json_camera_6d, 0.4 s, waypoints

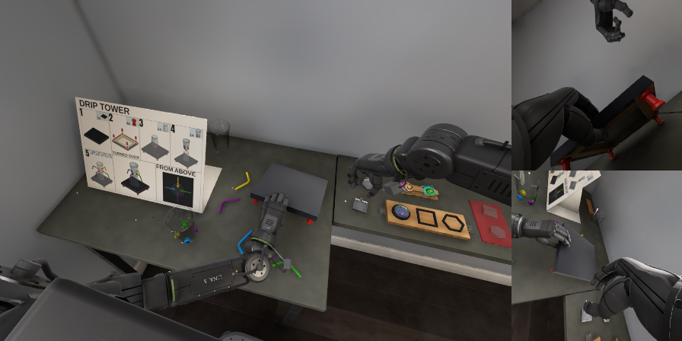R 250 42 583, 11 70 71, -52 -57 64, 27, tips 12 19 105, 20 59 105, 5 59 105, -9 33 56, -18 32 50. L 83 93 714, 35 -33 88, -19 89 41, 16, tips 12 -23 104, 15 -53 105, 3 -52 105, -11 -50 101, -23 -49 92. Base. Head 18 51. Camera 707, 0 -62 -78
{"right": {"position": [0.250, 0.042, 0.583], "rotation": [-0.846, 0.439, -0.301, -0.522, -0.569, 0.635], "gripper": 0.027, "thumb": [0.012, 0.019, 0.105], "index": [0.020, 0.059, 0.105], "middle": [0.005, 0.059, 0.105], "ring": [-0.009, 0.033, 0.056], "little": [-0.018, 0.032, 0.050]}, "left": {"position": [0.083, 0.093, 0.714], "rotation": [0.919, 0.307, -0.247, -0.188, 0.893, 0.409], "gripper": 0.016, "thumb": [0.012, -0.023, 0.104], "index": [0.015, -0.053, 0.105], "middle": [0.003, -0.052, 0.105], "ring": [-0.011, -0.050, 0.101], "little": [-0.023, -0.049, 0.092]}, "base": [0.000, 0.000, 0.000], "head": [0.313, 0.894]}

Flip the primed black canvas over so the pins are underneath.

{"right": {"position": [0.251, 0.042, 0.583], "rotation": [-0.846, 0.439, -0.302, -0.522, -0.569, 0.636], "gripper": 0.028, "thumb": [0.012, 0.019, 0.105], "index": [0.020, 0.060, 0.105], "middle": [0.005, 0.059, 0.105], "ring": [-0.009, 0.034, 0.055], "little": [-0.018, 0.032, 0.050]}, "left": {"position": [0.078, 0.125, 0.734], "rotation": [0.919, 0.307, -0.247, -0.247, 0.937, 0.247], "gripper": 0.043, "thumb": [0.013, -0.009, 0.104], "index": [0.016, -0.065, 0.105], "middle": [0.003, -0.065, 0.105], "ring": [-0.011, -0.067, 0.102], "little": [-0.023, -0.065, 0.092]}, "base": [0.000, 0.000, 0.000], "head": [0.312, 0.894]}
